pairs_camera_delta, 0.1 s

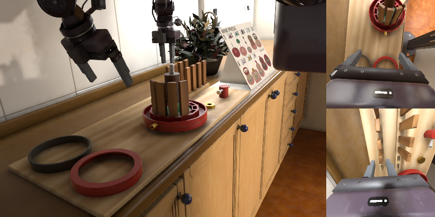R 20 -198 1099, 8 93 35, 82 14 -55, 32. L -130 -73 638, 32 68 66, 83 14 -54, 110. Base. Camera 360, -7 -93 -35

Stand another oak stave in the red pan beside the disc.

R: position x=+1 y=+9 z=+3 | L: position x=+0 y=+0 z=+0 | base forward=+0 left=+0 turn_left=+0.0
